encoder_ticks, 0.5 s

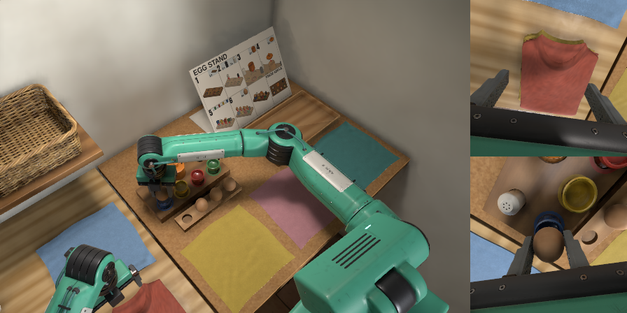R joints 90 10 -86 67 -92 93 -78, 692 -1 98, 1 0 -100, -71 -71 0, 42. L joints 95 60 -80 121 100 -101 62, 477 281 169, -1 0 -100, 0 -100 0, 110. Torso joints 524. Base. Camera 90 266 1070, 44 -43 -79, -69 -72 1
3071,2162,1071,2810,1000,3112,1158,42,3130,2735,1135,3422,3181,897,2748,110,524,0,0,2048

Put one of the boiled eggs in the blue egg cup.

3059,2164,1065,2812,992,3099,1158,38,3130,2736,1135,3423,3181,897,2748,110,524,0,0,2048
